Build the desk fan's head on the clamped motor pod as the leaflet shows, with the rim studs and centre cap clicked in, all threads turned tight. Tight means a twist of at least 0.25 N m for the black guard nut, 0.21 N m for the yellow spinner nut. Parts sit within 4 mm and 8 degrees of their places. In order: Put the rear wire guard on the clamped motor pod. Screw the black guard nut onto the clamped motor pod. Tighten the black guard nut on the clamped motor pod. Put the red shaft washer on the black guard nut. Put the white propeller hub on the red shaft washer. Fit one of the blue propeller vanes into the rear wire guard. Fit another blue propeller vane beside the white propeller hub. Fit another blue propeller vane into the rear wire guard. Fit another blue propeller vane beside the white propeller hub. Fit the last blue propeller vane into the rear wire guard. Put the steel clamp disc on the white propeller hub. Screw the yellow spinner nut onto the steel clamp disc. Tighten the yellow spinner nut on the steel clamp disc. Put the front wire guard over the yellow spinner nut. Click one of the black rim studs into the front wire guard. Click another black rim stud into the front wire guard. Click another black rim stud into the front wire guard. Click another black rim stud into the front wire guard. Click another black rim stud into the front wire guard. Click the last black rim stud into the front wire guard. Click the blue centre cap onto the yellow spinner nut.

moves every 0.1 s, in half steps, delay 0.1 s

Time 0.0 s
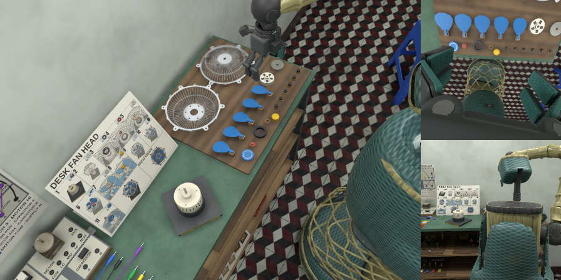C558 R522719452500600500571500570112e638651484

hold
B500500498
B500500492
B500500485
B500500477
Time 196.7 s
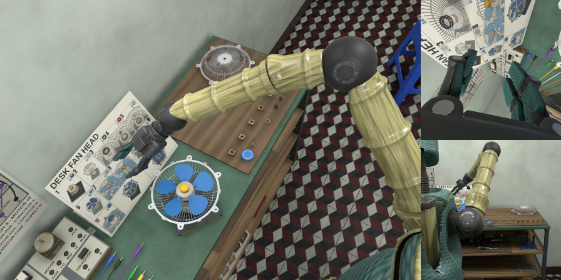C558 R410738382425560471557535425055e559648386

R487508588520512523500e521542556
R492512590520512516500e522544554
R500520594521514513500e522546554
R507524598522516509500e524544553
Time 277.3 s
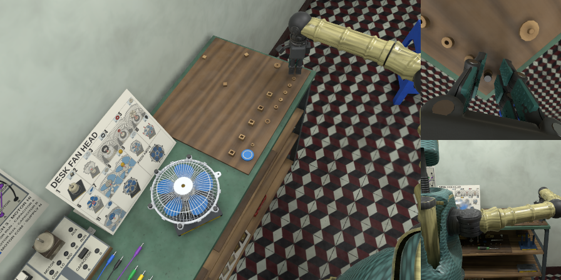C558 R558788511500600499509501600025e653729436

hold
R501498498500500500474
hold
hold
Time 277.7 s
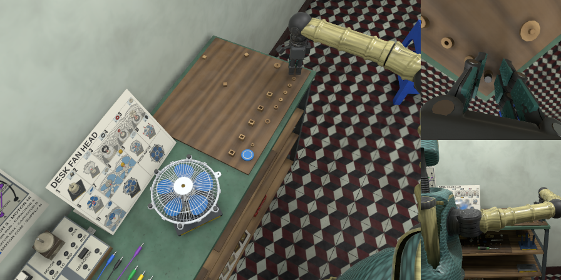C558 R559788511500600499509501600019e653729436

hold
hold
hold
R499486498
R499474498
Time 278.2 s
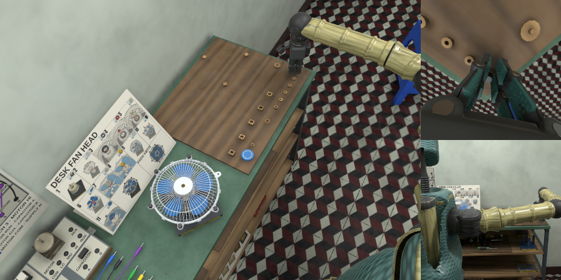C558 R559788511500600499509501600012e653729436

R495474490500494500500
R487478480500486500500e505500497
R475480457500468500500e504502499
R461478434500450500500e507500498
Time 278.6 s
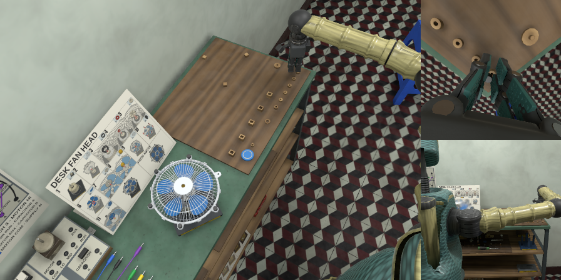C558 R557783508500600500501500600012e653728436

R451476419500438500500
R447474411498432499500
R447476409498432499500
R447476409498432499500e489496503
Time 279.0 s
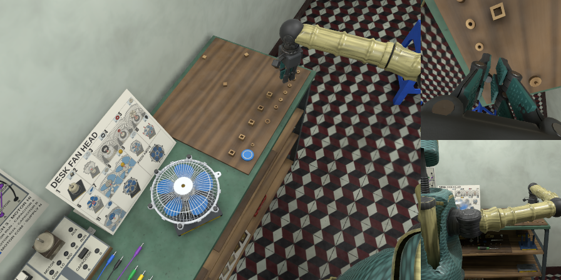C558 R548779493500600500461500592012e654727435

R447476409498430499500e489498503
R445476409498430499500e484494504
R445476409498432499500e476488505
R447476409498432499500e476492505
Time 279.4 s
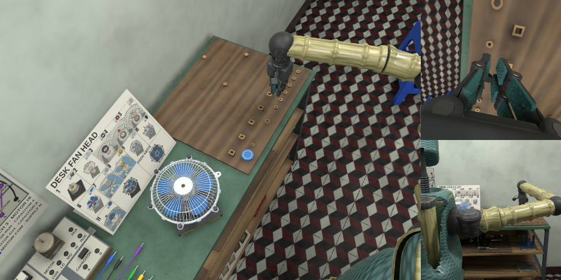C558 R536773471500600501417500555012e652725436

R447476409496430501500e467490507
R447476409496430499500e467490507
R445476409498432499500e460488507
R445476409498432499500e454488507
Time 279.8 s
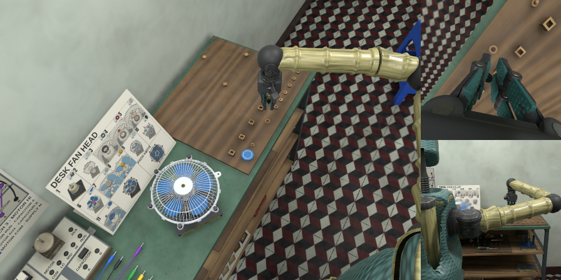C558 R525768451500600500400500506012e645723437

R447476411498432499500e452488507
R447476411498432501500e450490506
R447476409498432501500e446488505
R447476409500430500500e438490505
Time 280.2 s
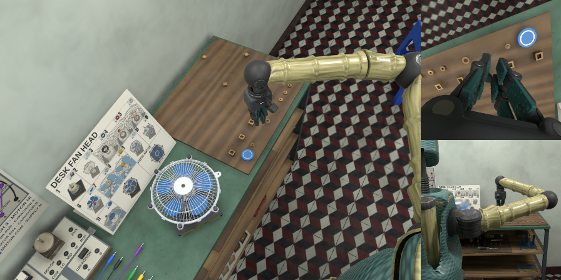C558 R513763431500600500410500455012e635720439

R447476409500432500500e432490503
R447476409498432499500e433486501
R447476409498432499500e432482499
R447476409498432499500e426488497
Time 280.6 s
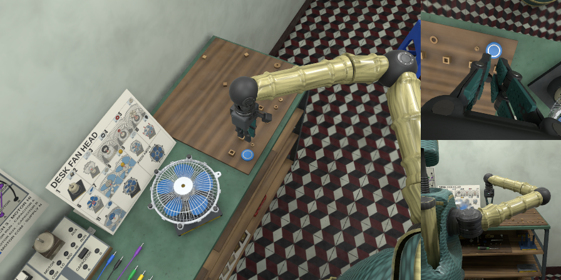C558 R504758414500600500440501420012e620717439

R447476409498432499500e424488494
R449478412498432499500e423488492
R450478414499434502500e424492490
R454482422499442502500e429492487
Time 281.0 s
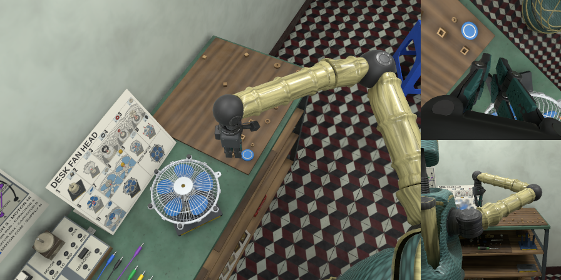C558 R491753392501600500494500400012e603714438

R465498442500456500500e445500490
R479510465498474499500
R492510485498488499500
R499504498
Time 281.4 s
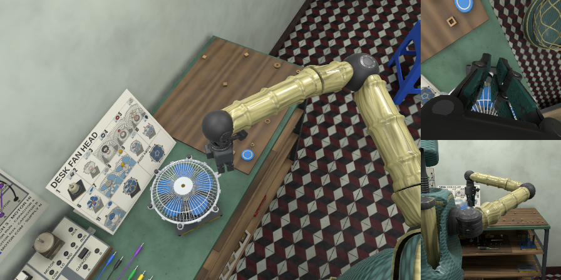C558 R485752381501600500522500402012e591714436

R501500498
hold
hold
R496500499
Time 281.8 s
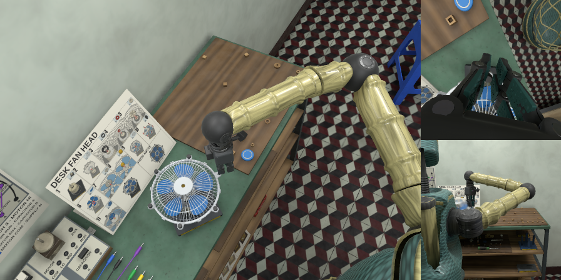C558 R485753381501600500523500403012e591714436

R493502496
R490504493
R490504491501500502500
R493504494
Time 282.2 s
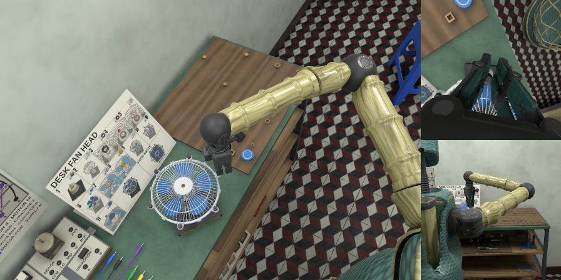C558 R483754380501600500523500403012e589714435

R497506497
R498508499
R498510499
R500510500
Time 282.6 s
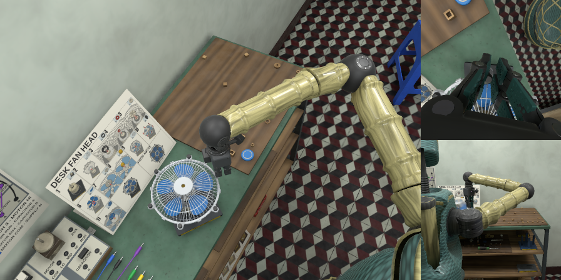C558 R483755379500600501523501403012e589714435

R501512498
R501516498
R500514500e498514501
R500520500499500498500
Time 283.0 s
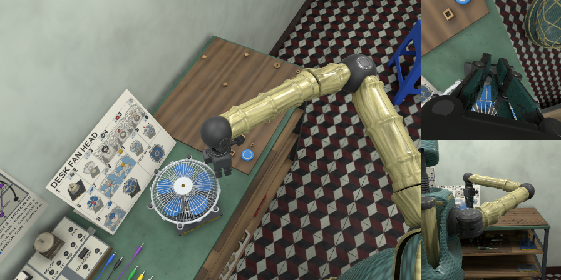C558 R483756379499600501523501403012e589714435

R498524499
R499518498
hold
R499512498
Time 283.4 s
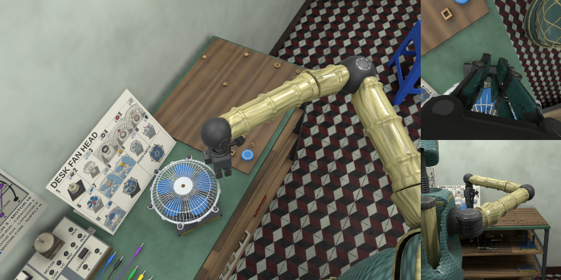C558 R483758379499600500523501403012e589716436

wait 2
R499506498
R499500498501500498510
hold
R501498498
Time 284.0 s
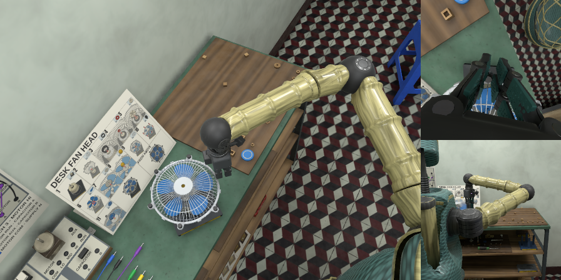C558 R483758379499600500523500403013e589716435

hold
R500494500
R500484500
R500470500
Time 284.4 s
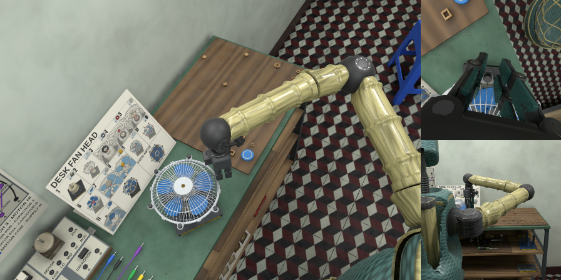C558 R483758379500600500523500403022e589716435

R503464503500502500500e502488499
R507468510500506500538
R515486525500516500500
R525504536500522500500
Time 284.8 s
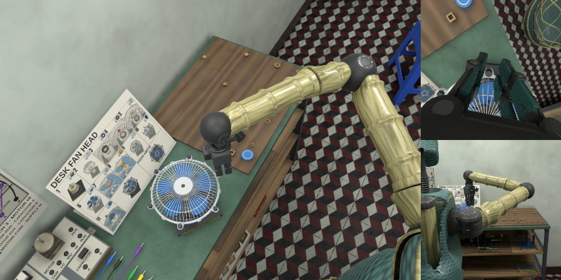C558 R484751380500600500521500402022e590713435

R531522544500526500500e547516512
R533534549500530500500e550526513
R535550552500532500500e555528512
R535560552500532500500e555526510
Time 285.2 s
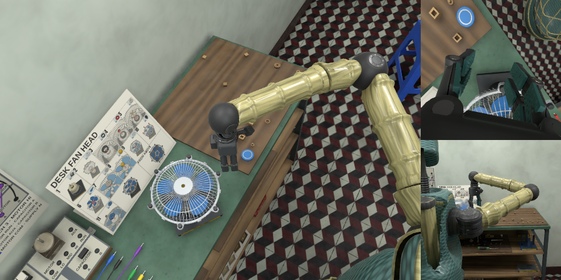C558 R490755390500600500501500400060e599715438

R535566552500532500500e552534509
R536570554500532500500e554536508
R536572554500532500500e557536506
R535566550502532501500e551528503
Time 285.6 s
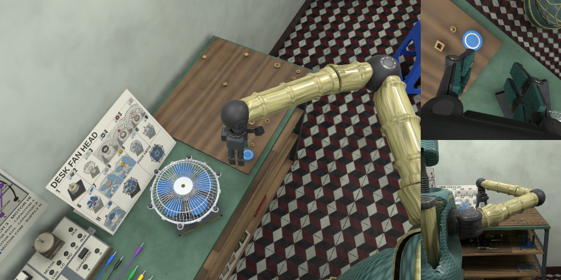C558 R497770402500600500477500403060e612722440

R527552541502526501500e543522502
R521536529500518500500e531518501
R510520515
hold
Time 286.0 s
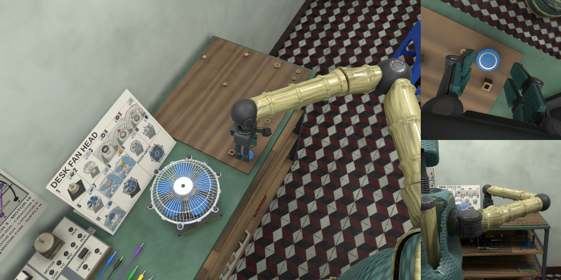C558 R503781411499600500458500409060e621728440

hold
hold
R501516498501502498500
R502532499
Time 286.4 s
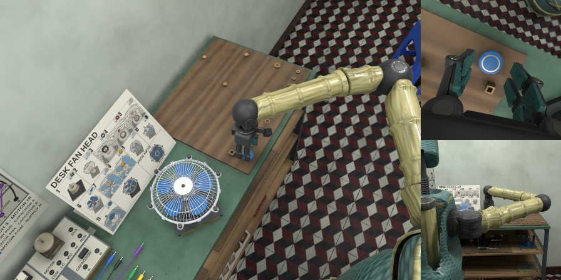C558 R504782412500600500457500410060e621728440

R501536496
R501530496
R501518498
R500508500
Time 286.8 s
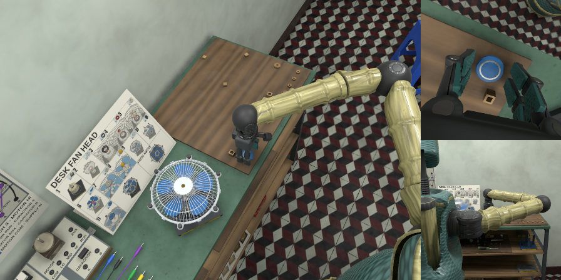C558 R504789411501600500457500410060e621730440

Re502508501
hold
hold
R500498500502500501460
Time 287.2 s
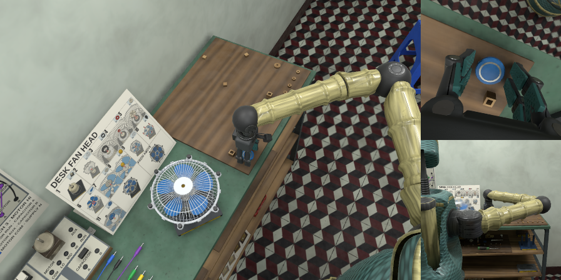C558 R504790411500600500457500410060e621731440

R500498500502500501460
R499500498500500500460
R499500498500500500460
R500500500500500500490
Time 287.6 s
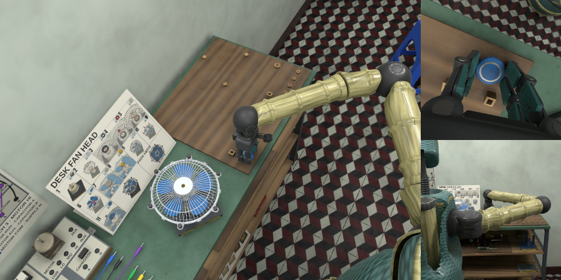C558 R504790411500600501457501410045e621731440

R500500500500500500490
R500500500500500500490
hold
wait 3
R499486498
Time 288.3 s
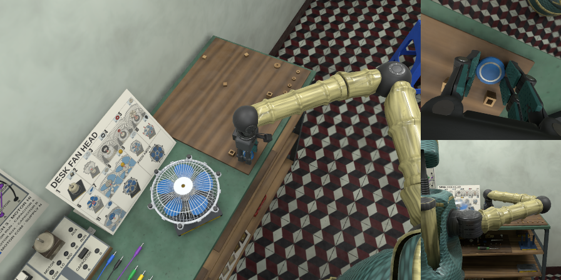C558 R504790412500600501457500410045e622731440

R497470497
R490462491
R480458482500504500500e477486500
R465446469500506500500e459480498
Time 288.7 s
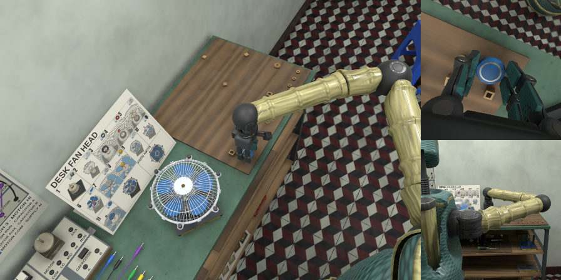C558 R504786411500600501457500410045e621728440

R452430459500508500500e443468496
R445420453500508500500e433458493
R446418451500508500500e430458490
R445420453500510500500e429460487
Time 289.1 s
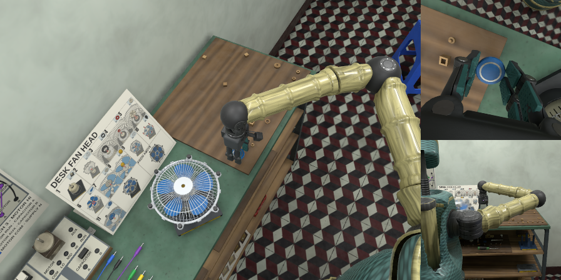C558 R496773404500600501452500412045e609722439

R445424453500510500500e430456484
R445428453500508500500e432460482
R446438451500508500500
R444450450500510500500
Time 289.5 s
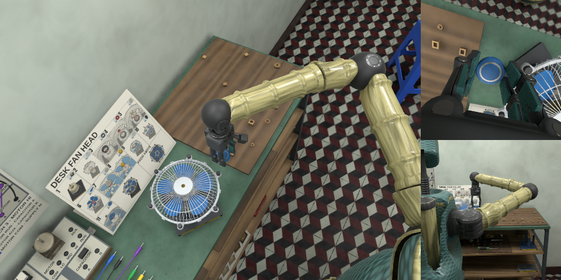C558 R483754392500600501446501416045e594713436

R440462449500510500500e430472475
R433476443499510502500e426484474
R427490437499512502500e418484468
R424496434500512500500e413486462
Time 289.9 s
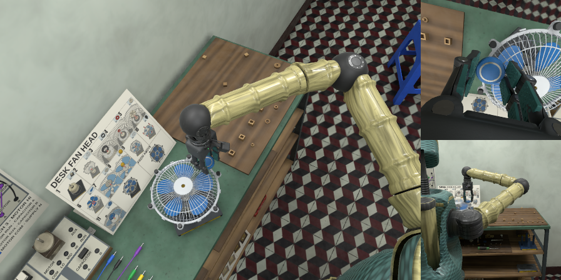C558 R470746381500600500439501420045e578706430

R425500434500512500500e418490461
R441502447501510502500e438494469
R460502465501506502500
R482502482499504502500
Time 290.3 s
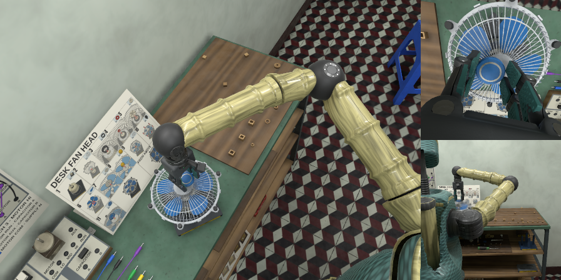C558 R455745368501600500433501426045e560704422

hold
hold
hold
hold
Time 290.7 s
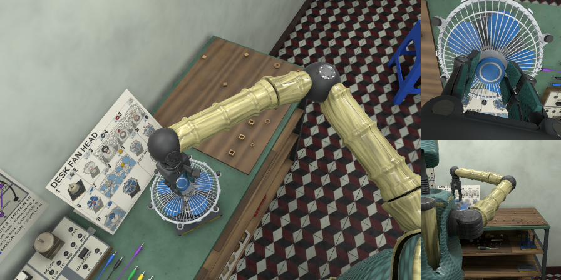C558 R452746365500600500431500427045e558703421

hold
R500500500
R498504501
R498508501500498500500
R500510500
R500510500
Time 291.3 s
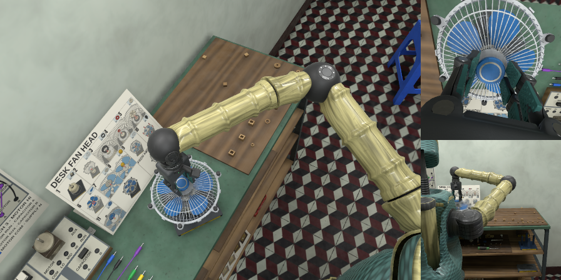C558 R452747365500600500432500427045e558704421

R500510500
R501510498
R501510498
R498514499
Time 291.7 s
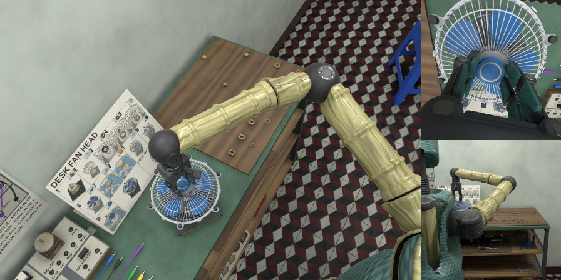C558 R452749366500600500432501427045e558704421

R498512499e499516504
R498512499e499516504
Re501508502
hold
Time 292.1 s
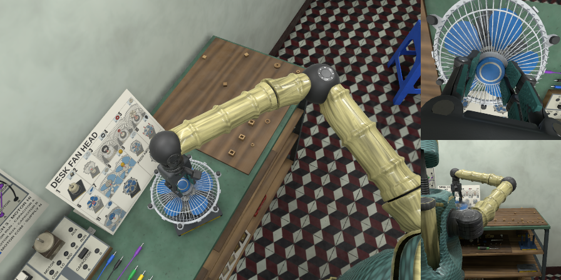C558 R452750366500600501432500427045e558706421

hold
hold
R498506499
R498500499500500500515
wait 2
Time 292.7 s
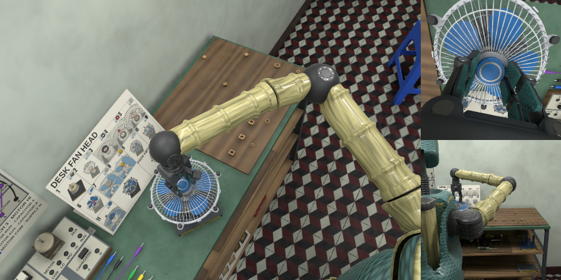C558 R452750366500600500432501427045e558706421

hold
R501494498
R502478499
R506460495
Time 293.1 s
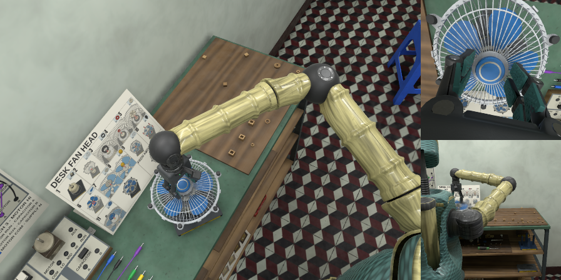C558 R452749365500600500432500427060e558705421

R515450490e509478498
R525446485e511478499
R533444480e521460498
R538442476e531434493
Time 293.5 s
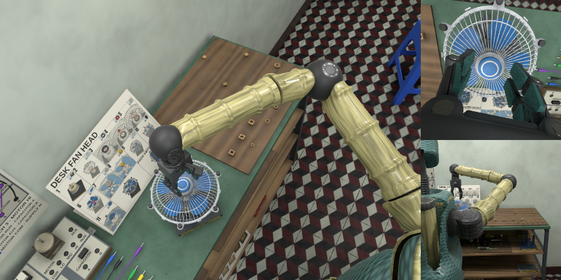C558 R455739364500600501432500427060e560700421

R534452477e529442492
R524466482
R510484493498500499500
hold
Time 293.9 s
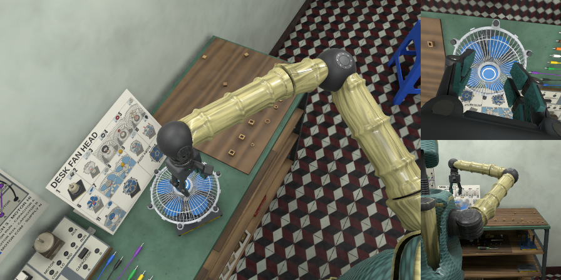C558 R462729359500600501432501427060e565689419

hold
hold
hold
hold
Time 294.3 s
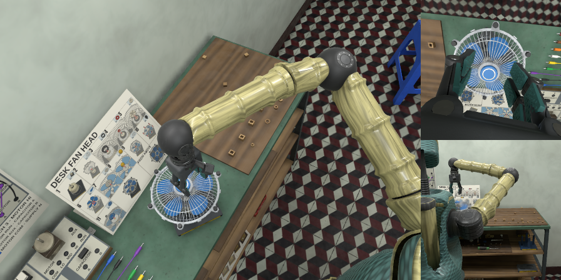C558 R462729359500600500432500427060e566689419

hold
hold
hold
hold
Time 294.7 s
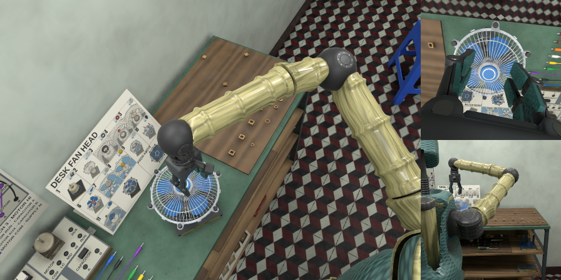C558 R462729359500600500432500427060e566689419

hold
hold
hold
hold
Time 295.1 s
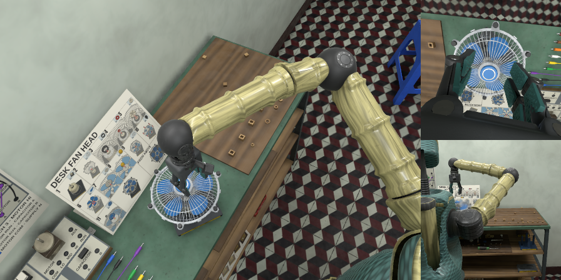C558 R462729359500600500432500427060e566689419

done
